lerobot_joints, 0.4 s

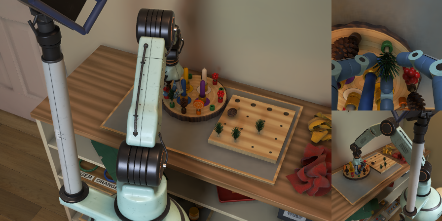R joints -18 35 94 -3 45 -44, 501 169 112, 0 0 -100, 45 89 1, 29, tips 0 -23 146, 20 11 146, -18 11 146. Torso joints 296. Base. Camera -690 -456 1258, 64 35 -68, 45 -89 -4
{"j1.pos": -18.1, "j2.pos": 34.8, "j3.pos": 94.0, "j4.pos": -2.6, "j5.pos": 44.8, "j6.pos": -43.6, "grip.pos": 20, "thumb_x.pos": 0.0, "thumb_y.pos": -22.8, "thumb_z.pos": 145.7, "index_x.pos": 20.0, "index_y.pos": 11.1, "index_z.pos": 145.8, "middle_x.pos": -18.5, "middle_y.pos": 10.8, "middle_z.pos": 145.6, "t1.pos": 295.7, "forward.pos": 0.0, "left.pos": 0.0, "turn_left.pos": 0.0}

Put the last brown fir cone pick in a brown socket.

{"j1.pos": -17.9, "j2.pos": 28.0, "j3.pos": 98.4, "j4.pos": -1.8, "j5.pos": 42.0, "j6.pos": -41.0, "grip.pos": 30, "thumb_x.pos": 0.0, "thumb_y.pos": -29.7, "thumb_z.pos": 146.7, "index_x.pos": 25.1, "index_y.pos": 14.2, "index_z.pos": 146.3, "middle_x.pos": -25.5, "middle_y.pos": 14.8, "middle_z.pos": 146.1, "t1.pos": 295.8, "forward.pos": 0.0, "left.pos": 0.0, "turn_left.pos": 0.0}
